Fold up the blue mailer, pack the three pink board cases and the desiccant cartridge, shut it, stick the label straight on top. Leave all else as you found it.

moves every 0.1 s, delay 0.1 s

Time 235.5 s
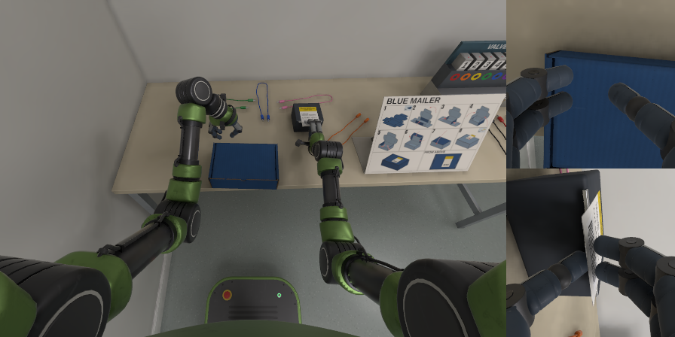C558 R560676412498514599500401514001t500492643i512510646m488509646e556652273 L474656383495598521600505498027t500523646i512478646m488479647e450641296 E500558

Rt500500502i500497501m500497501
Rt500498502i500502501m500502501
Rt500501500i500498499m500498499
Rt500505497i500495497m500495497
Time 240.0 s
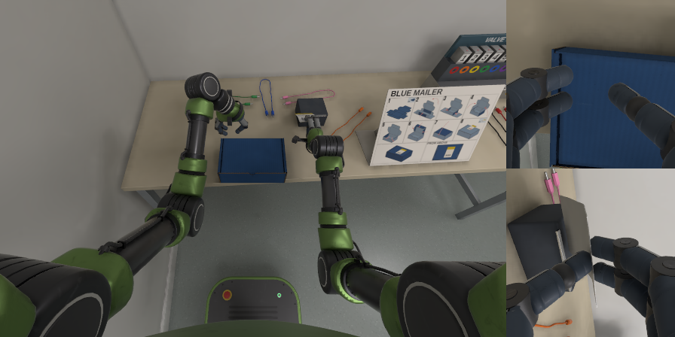C558 R550661401496518598500402518000t500494643i512507645m488507645e554654265 L480657389495598520600505500027t500523646i512478646m488479647e453638300 E500558

R440487456499500499500
R439491456
R440494456
R440497456
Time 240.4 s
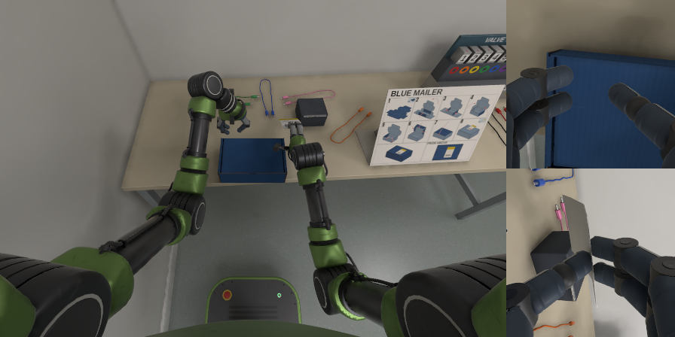C558 R534657390497519598499402519000t500494643i512507645m488507645e552656259 L481656389495598521600505501027t500523646i512478646m488479647e454638300 E500558

R440498456501500500500
R440501455
R440503456502501500500 L500499499
R441509457503501500500
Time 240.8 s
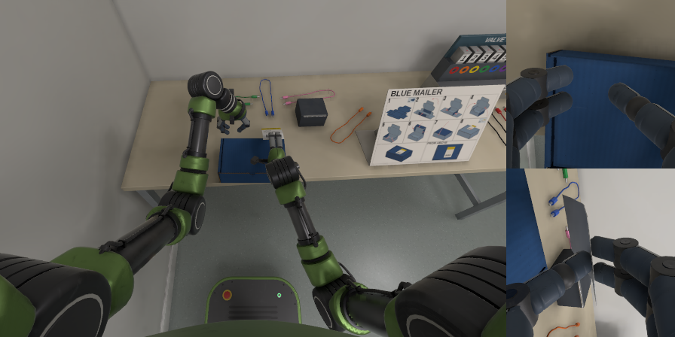C558 R513657375498518598499402518000t500494643i512507645m488507645e552657250 L481656389495598521600505501027t500523646i512478646m488479647e454638300 E500558

R445514460504502501500
R460513470504501501500
hold
R491503492
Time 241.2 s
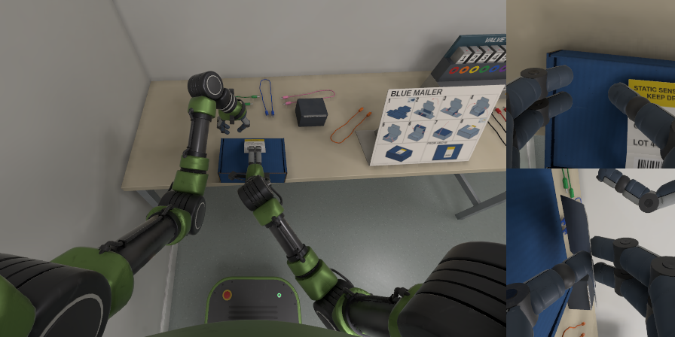C558 R499661365499514599500401514000t500494643i512507645m488507645e552657247 L481656389495598521600505501027t500523646i512478646m488479647e454638300 E500558

hold
hold
hold
R500503499494500500500
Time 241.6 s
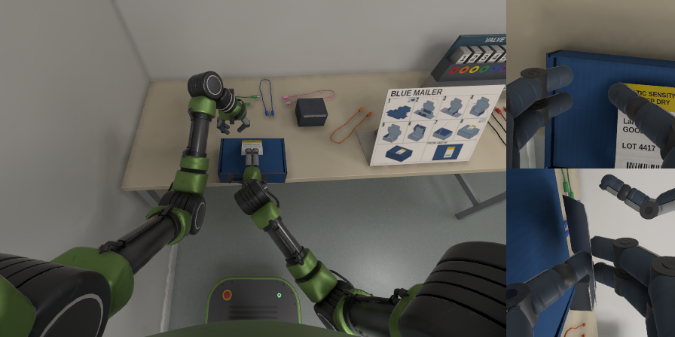C558 R498661364499514599500401514000t500494643i512507645m488507645e553657247 L481656389495598521600505501027t500523646i512478646m488479647e454638300 E500558

R500507498488500500500 L503500498
R500511498483500500500 L515503493
R500513498481500500500 L530507486
R500513497481500500500 L541512478
